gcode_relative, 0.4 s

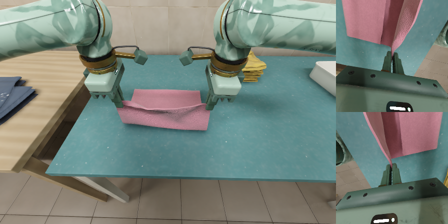R 501 -120 128, 8 1 -100, 100 -3 8, 4. L 512 142 128, 8 0 -100, -100 3 -8, 6. Base. Head 0 49. Camera 235 0 399, 66 0 -75, 0 -100 0

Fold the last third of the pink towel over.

T1 G91 G1 X41.4 Y-0.9 Z3.7 A0.0 B3.9 C0.1 S6.7
T2 G91 G1 X41.1 Y-1.0 Z4.5 A0.0 B3.9 C-0.1 S7.3
